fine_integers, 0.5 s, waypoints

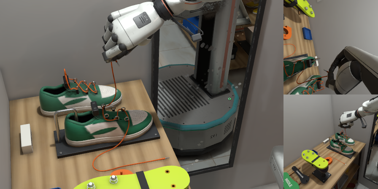R 647 -267 269, 49 -36 -79, 74 66 15, 0, tips 25 58 155, 26 75 157, 9 63 89, -14 60 80, -31 59 72. Base. Camera 624 727 918, -5 -78 -62, -100 6 0
64745,-26706,26926,10779,22511,-1614,0,2457,5794,15482,2633,7540,15690,911,6302,8887,-1440,6014,7979,-3122,5926,7206,0,0,0

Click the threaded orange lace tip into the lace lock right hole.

67980,-24739,23137,7042,18207,-3566,43,2814,7891,14224,3121,5483,14347,907,6306,8881,-1471,6047,7959,-3060,5925,7189,-6,-7,0
